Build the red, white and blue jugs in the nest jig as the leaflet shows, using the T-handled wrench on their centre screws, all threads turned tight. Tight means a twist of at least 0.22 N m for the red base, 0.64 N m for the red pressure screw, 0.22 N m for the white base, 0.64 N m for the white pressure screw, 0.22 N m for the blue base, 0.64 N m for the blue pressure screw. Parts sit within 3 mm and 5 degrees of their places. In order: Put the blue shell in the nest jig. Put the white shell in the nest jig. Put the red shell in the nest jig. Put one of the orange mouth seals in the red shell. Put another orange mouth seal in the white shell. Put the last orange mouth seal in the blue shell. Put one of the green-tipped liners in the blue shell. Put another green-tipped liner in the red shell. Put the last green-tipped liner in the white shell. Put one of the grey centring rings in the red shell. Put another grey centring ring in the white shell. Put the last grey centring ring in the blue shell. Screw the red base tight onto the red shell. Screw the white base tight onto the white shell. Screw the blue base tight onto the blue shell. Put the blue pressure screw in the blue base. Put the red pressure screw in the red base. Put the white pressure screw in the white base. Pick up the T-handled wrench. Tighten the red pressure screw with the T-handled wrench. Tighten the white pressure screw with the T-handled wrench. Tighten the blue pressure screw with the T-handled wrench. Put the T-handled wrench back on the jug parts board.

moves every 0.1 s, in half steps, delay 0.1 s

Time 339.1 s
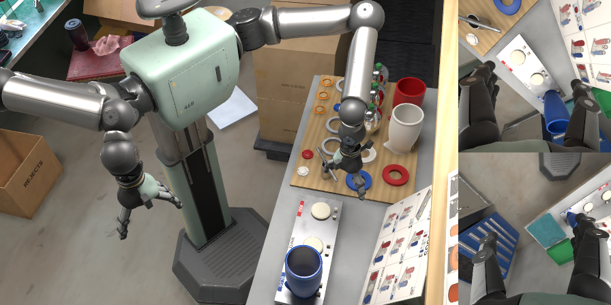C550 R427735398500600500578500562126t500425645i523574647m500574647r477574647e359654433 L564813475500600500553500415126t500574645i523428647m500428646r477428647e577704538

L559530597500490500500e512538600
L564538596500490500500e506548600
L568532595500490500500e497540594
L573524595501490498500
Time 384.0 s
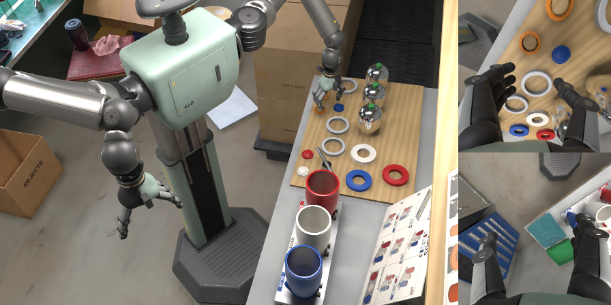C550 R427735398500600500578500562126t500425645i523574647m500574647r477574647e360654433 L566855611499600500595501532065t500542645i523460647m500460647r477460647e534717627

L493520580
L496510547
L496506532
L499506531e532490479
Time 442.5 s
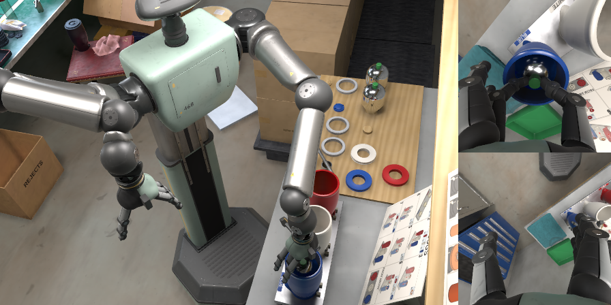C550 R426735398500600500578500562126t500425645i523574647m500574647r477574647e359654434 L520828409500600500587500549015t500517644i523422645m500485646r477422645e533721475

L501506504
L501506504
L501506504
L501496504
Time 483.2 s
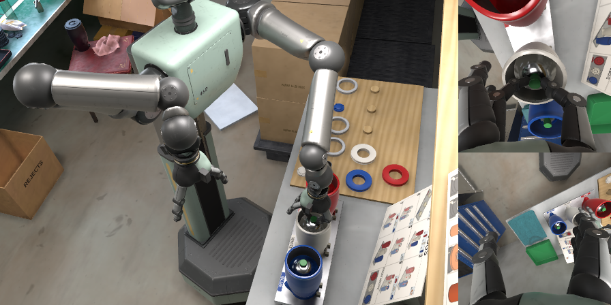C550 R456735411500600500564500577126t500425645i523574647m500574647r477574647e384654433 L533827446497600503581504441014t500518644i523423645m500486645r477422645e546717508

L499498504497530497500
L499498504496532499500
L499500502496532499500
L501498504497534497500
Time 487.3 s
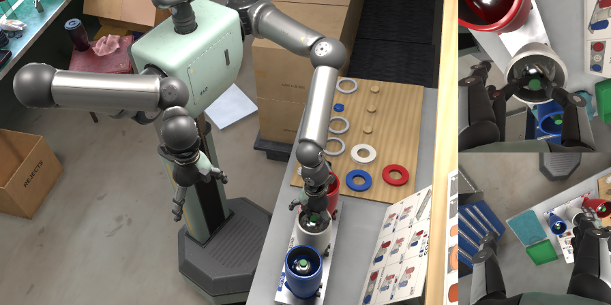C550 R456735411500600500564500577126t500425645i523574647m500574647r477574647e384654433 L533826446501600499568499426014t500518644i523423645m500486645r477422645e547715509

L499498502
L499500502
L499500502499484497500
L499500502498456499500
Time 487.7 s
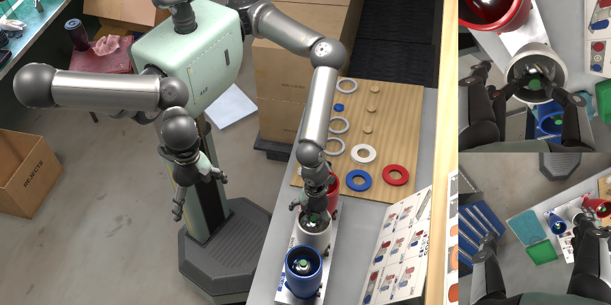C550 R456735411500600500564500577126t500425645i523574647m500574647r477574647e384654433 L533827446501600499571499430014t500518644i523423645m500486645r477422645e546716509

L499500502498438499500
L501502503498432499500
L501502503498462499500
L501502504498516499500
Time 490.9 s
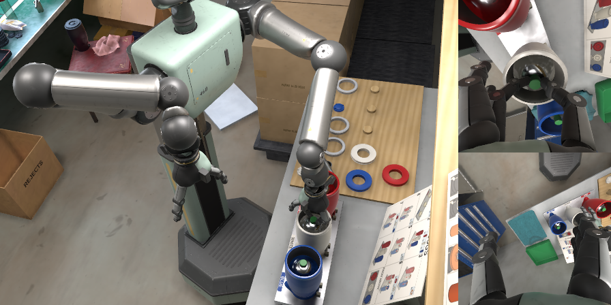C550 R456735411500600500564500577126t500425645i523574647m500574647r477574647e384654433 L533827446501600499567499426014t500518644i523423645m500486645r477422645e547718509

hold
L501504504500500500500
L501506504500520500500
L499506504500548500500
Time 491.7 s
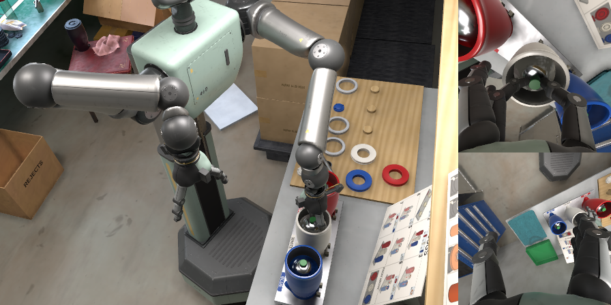C550 R456735411500600500564500577126t500425645i523574647m500574647r477574647e384654433 L533828445500600500530500405014t500517643i523423645m500486645r477422645e545715508

L501504504498440499500
L501504504498430499500
L499506502498428499500
L499506502498428499500
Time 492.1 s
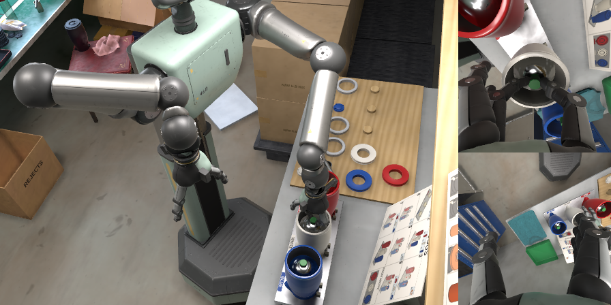C550 R456735412500600500564500577126t500425645i523574647m500574647r477574647e384654433 L533829446501600500570499429014t500517643i523423645m500486645r477422645e547720509

L499504502498428499500
L499506502498430499500
L499506502498470499500
L501504503500528500500
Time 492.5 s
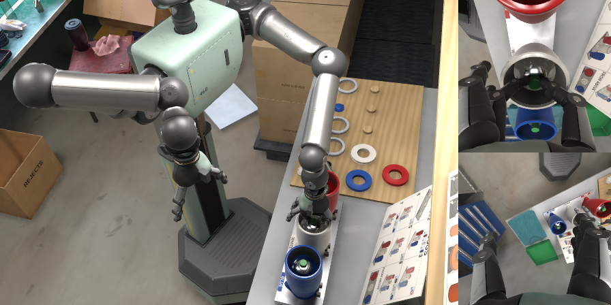C550 R456735411500600500564500577126t500425645i523574647m500574647r477574647e384654433 L533830446501600500593499462014t500517643i523423645m500486645r477422645e548725510

L501506503500560500500
L499506502500568500500
L499506504501550498500
L501506504499524497500
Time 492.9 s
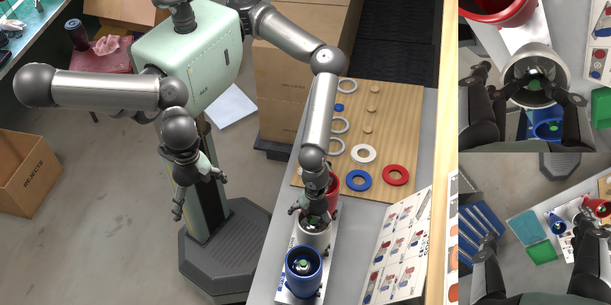C550 R456735411500600500564500577126t500425645i523574647m500574647r477574647e384654433 L533830445500600500570500429014t500517643i523423645m500486645r477422645e547722509

hold
hold
L501496504500500500500
L501492504
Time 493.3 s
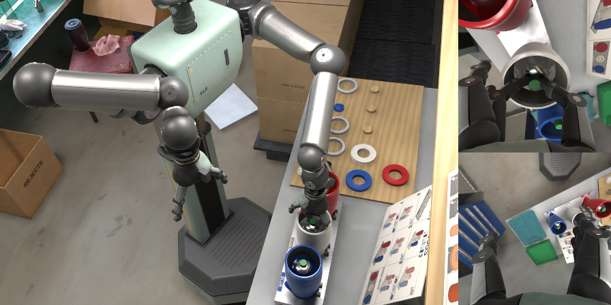C550 R456735411500600500564500577126t500425645i523574647m500574647r477574647e384654433 L533830446500600500568500427014t500517643i523423645m500486646r477422645e547721509

L501486503500502500500m500536480
L501476503
L499466502500504500500
L499456504500510500500
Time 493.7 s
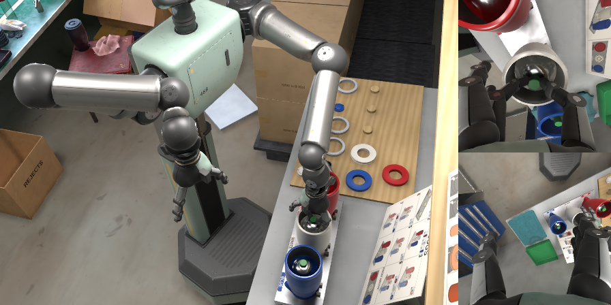C550 R456735411500600500564500577126t500425645i523574647m500574647r477574647e384654433 L533826445500600500567500426014t500516643i523423645m500485646r477422645e548719510

L501444504498530499500
L501434503498552499500m500537478
L501426503500564500500
L501422503502568501500
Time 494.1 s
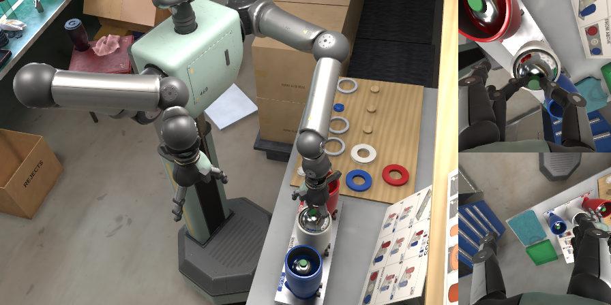C550 R456735411500600500564500577126t500425645i523574647m500574647r477574647e384654433 L533812445500600500539500408014t500516643i523423645m500485646r477422645e548708511

L501426503500564500500
L499434502500556500500
L501446504500546500500
L501458504500536500500
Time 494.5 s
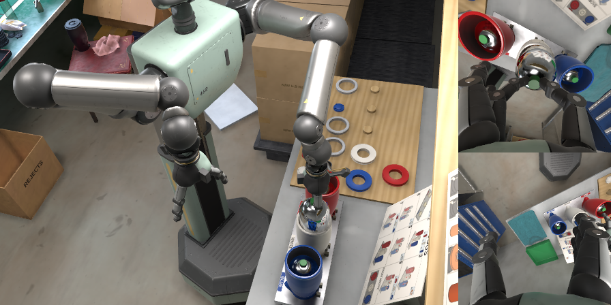C550 R456735411500600500564500577126t500425645i523574647m500574647r477574647e384654433 L533799445500600500497500400014t500516643i523423645m500485646r477422645e547696513

L501472504500524500500
L499482502500514500500
L499490502500506500500
hold
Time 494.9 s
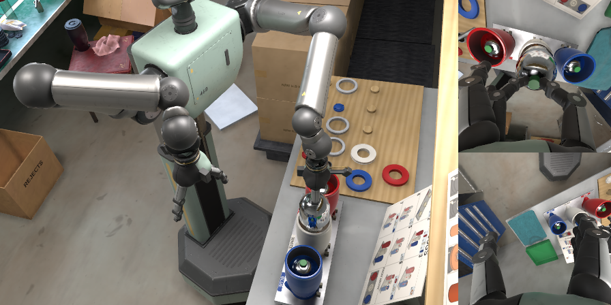C550 R456735411500600500564500577126t500425645i523574647m500574647r477574647e384654433 L533795445500600500484500401014t500516643i523423645m500485646r477422645e546692513

hold
Lt500476488m500538477
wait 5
L499504504500484500500
L499512504500466500500
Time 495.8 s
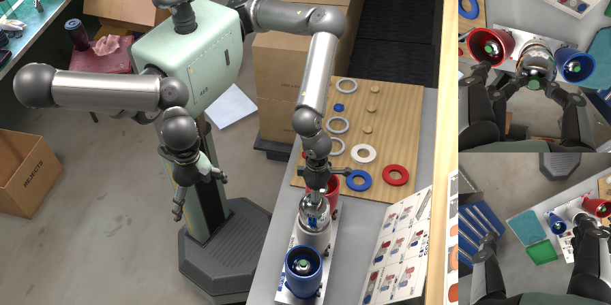C550 R456735411500600500564500577126t500425645i523574647m500574647r477574647e384654433 L533795445500600500485500401014t500516643i523423645m500485646r477422645e546693513

L499524504500448500500e506528495
L499534504498436499500e508538494
L498544506500430500500e510548495
L499554504500430500500e507554492
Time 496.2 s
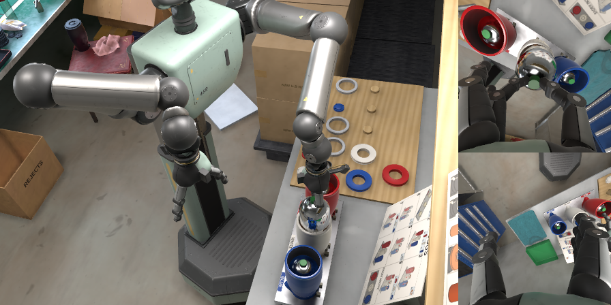C550 R456735411500600500564500577126t500425645i523574647m500574647r477574647e384654433 L533801445500600500527500404014t500516643i523423645m500485646r477422645e548701512

L499562504498448499500t500477489m500538476
L499566504498468499500
L499558504500484500500
L499546504
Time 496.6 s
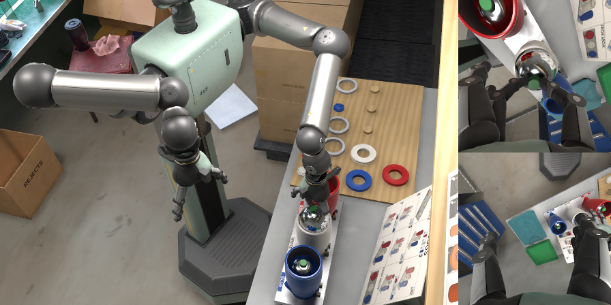C550 R456735411500600500564500577126t500425645i523574647m500574647r477574647e384654433 L533816445500600500558500418014t500516643i523423645m500485646r477422645e548712510

L499530504
L499518504
L499506502
hold
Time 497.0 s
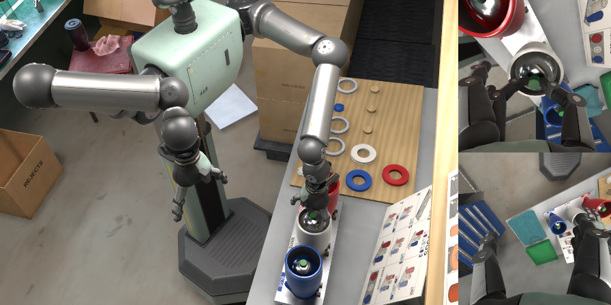C550 R456735411500600500564500577126t500425645i523574647m500574647r477574647e384654433 L533822445500600501558501419014t500516643i523423645m500485646r477422645e548716510

hold
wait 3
L499500504
L499504504
L501508504
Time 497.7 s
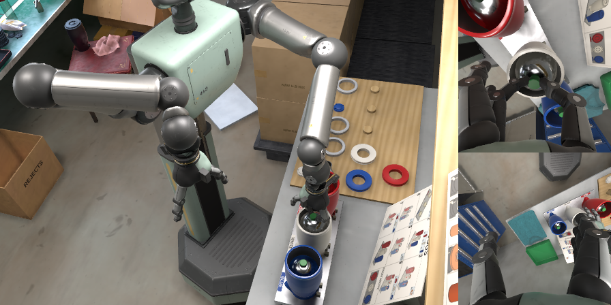C550 R456735411500600500564500577126t500425645i523574647m500574647r477574647e384654433 L533823445500600500558500419014t500516643i523423645m500485646r477422645e548716510

L501508504
L499508504
L499506502
L499508502
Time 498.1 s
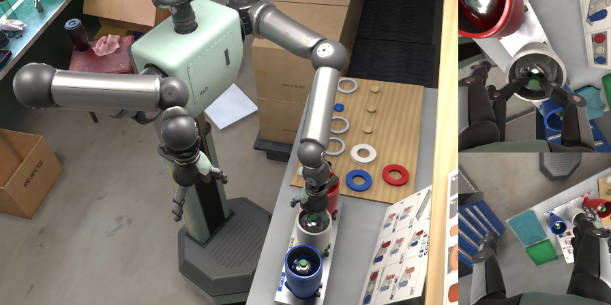C550 R456735411500600500564500577126t500425645i523574647m500574647r477574647e384654433 L533825445500600501558500419014t500516643i523423645m500485646r477422645e547718509

L499508504
L499508504
L501508504
L501508504
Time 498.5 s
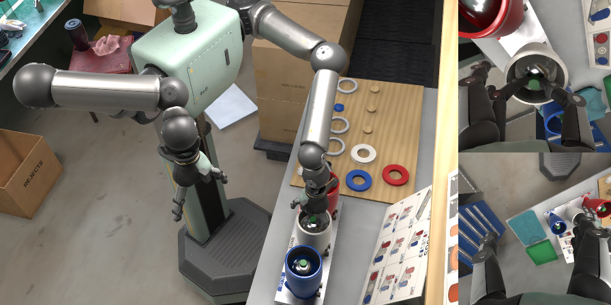C550 R456735411500600500564500577126t500425645i523574647m500574647r477574647e384654433 L533828445500600501558501419014t500516643i523423645m500485646r477422645e547719509

L499508502498500499500t500477489m500539475
L499508502
L499496504500500500500
L501496504
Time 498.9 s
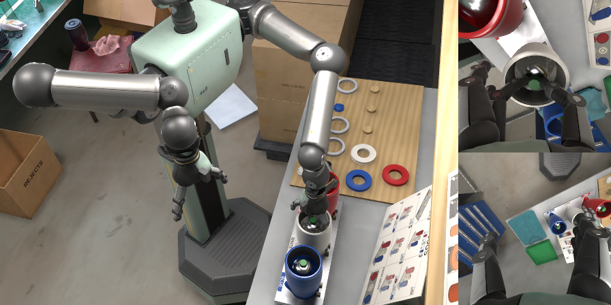C550 R456735412500600500564500577126t500425645i523574647m500574647r477574647e384654433 L533828446500600500558500419014t500517643i523423645m500485646r477422645e547720509

hold
hold
hold
hold
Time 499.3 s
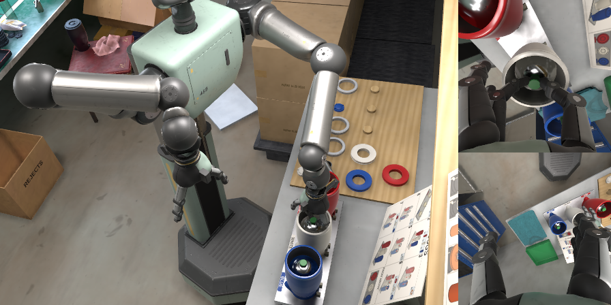C550 R456735411500600500564500577126t500425645i523574647m500574647r477574647e384654433 L533828445500600500558500419014t500517643i523423645m500485646r477422645e547720509

L499498502498488499500
L499498502498462499500
L501500503500468500500
L502500501500512500500
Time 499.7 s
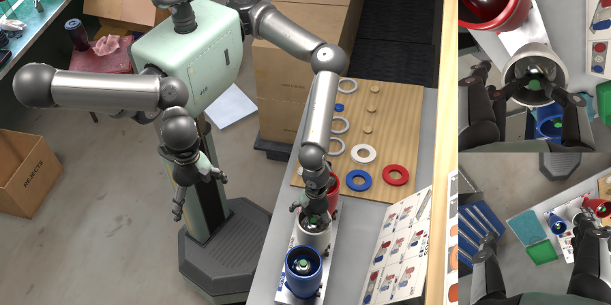C550 R456735411500600500564500577126t500425645i523574647m500574647r477574647e384654433 L533829445500600500571500430014t500517643i523423645m500485646r477422645e547721509

L501500503500550500500
L499500502500564500500
L499500502500540500500
L499500502498488499500
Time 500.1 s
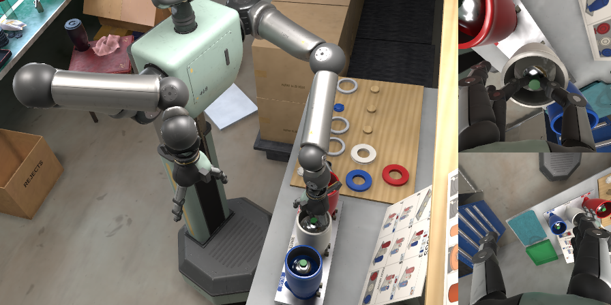C550 R456735411500600500564500577126t500425645i523574647m500574647r477574647e384654433 L533829445500600501543501410014t500517643i523423645m500486646r477422645e546719508

L501498504498450499500
L501500504500436500500
L501498503500458500500
L499498504500510500500
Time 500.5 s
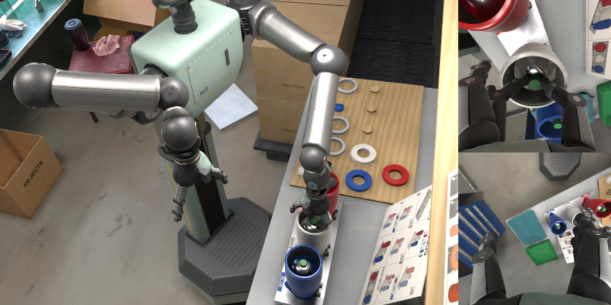C550 R457735411500600500564500577126t500425645i523574647m500574647r477574647e384654433 L534829445500600500572501430014t500517643i523423645m500486646r477422645e547723509

L499498502498550499500
L499498504498564499500
L499500504500542500500
L499500504500490500500
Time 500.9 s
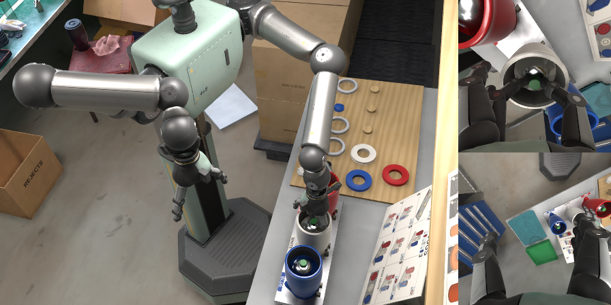C550 R456735411500600500564500577126t500425645i523574647m500574647r477574647e384654433 L533830445500600500543500410014t500517643i523423645m500486646r477422645e546720508

L499500502498462499500
L501500504498474499500
L501500504500492500500
L499500502
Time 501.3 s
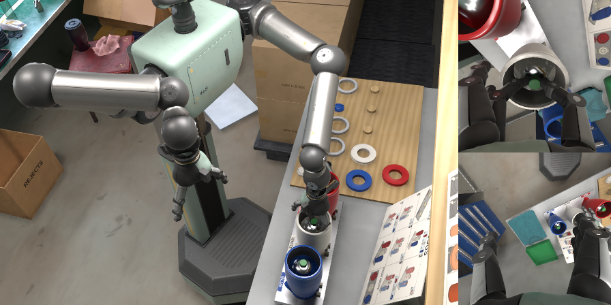C550 R456735412500600500564500577126t500425645i523574647m500574647r477574647e384654433 L534830445500600500558500419014t500517644i523423645m500486646r477422645e547722509

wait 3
L499502502t500486495m500523489
Lt500499500m500503500
Lt500501500m500500501
L499502504m500499500
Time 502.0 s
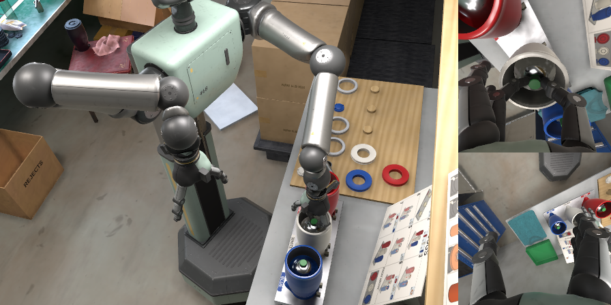C550 R456735412500600500564500577126t500425645i523574647m500574647r477574647e384654433 L533830445500600500558500419017t500519644i523423645m500484646r477422645e547722509

Lt500500499
L499500502t500500499m500499500
L499488502t500504500m500496500
L499474504t500507501i500488494m500492501r500488494
L501466509t500507501i500486492m500491500r500483491
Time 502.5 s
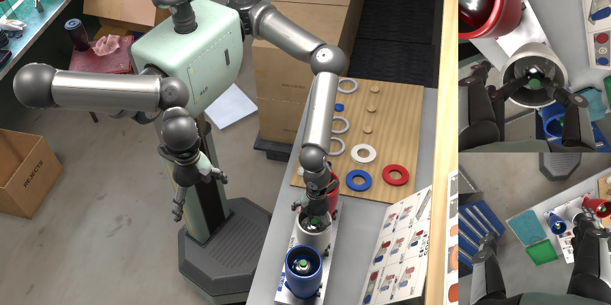C550 R456735411500600500564500577126t500425645i523574647m500574647r477574647e384654433 L533827445500600500558500419024t500522644i523420644m500480646r477420644e547720509

L502466520t500504501i500486492m500495501r500482489
L507466544500496500500t500501500i500487491m500499500r500489492
L515468570500492500500i500490493r500492493
L522468595500488500500i500491493r500492493
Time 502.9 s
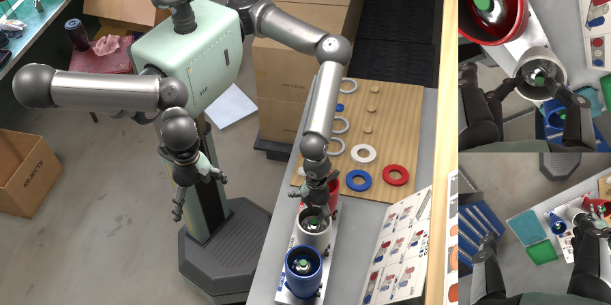C550 R456735411500600500564500577126t500425645i523574647m500574647r477574647e384654433 L535820453500600500561500420032t500526644i523403634m500476646r477404635e555715517

L524468615500486500500
L526470622500482500500r500496496e561474599
L528474624501480503500r500497497e551478602
L528480624501478503500e545486609
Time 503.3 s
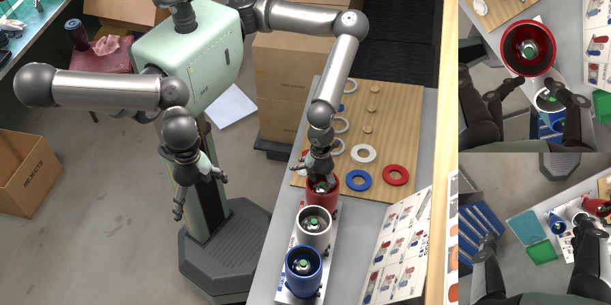C550 R457735412500600500564500577126t500425645i523574647m500574647r477574647e384654433 L541814478500600499570499429032t500525644i523398630m500476646r477400632e569710539

L528486624502476501500r500497498e536492610
L528494622502474501500e529498614
L530504623502472501500e522506621
L533518620500472500500e514514622
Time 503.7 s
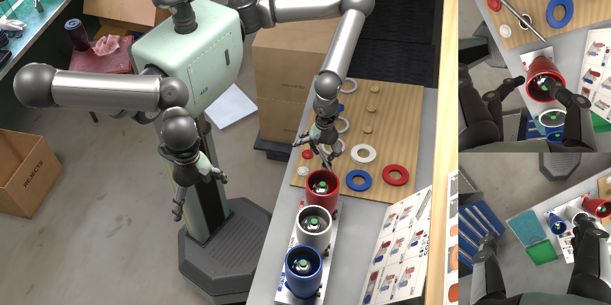C550 R456735411500600500564500577126t500425645i523574647m500574647r477574647e384655433 L548813505500600500583500444032t500525644i523398630m500476646r477398630e576709565

L534528618500472500500r500499499e503520616
L532540617502472501500e496526618
L532546611502472501500e487530613
L534550610500470500500e477528610
